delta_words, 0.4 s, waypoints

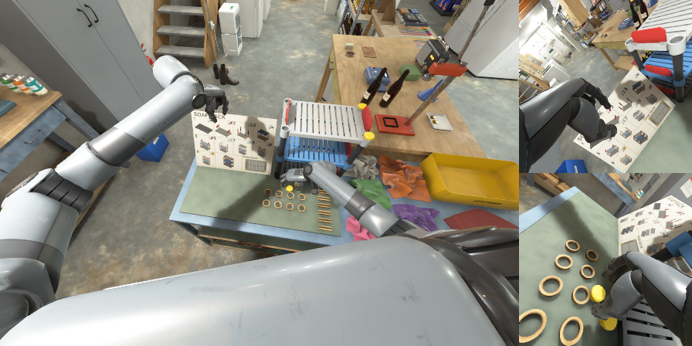R 155 791 401, 0 100 -1, -92 0 40, 57, tips 17 10 123, 27 83 125, 6 84 125, -13 40 66. L -150 443 517, -1 100 2, -46 1 -89, 19, tips 17 -22 124, 26 -71 125, 6 -44 75, -13 -40 66. Base. Head -10 59. Camera 856, 0 86 52, 100 0 0

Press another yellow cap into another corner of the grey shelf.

R down 8 ccw 1 close 10t500505500i500495500m500495500r500500500 L right 0 open 1t500500500i500500500m500500500r500500500 B500500500 E501500
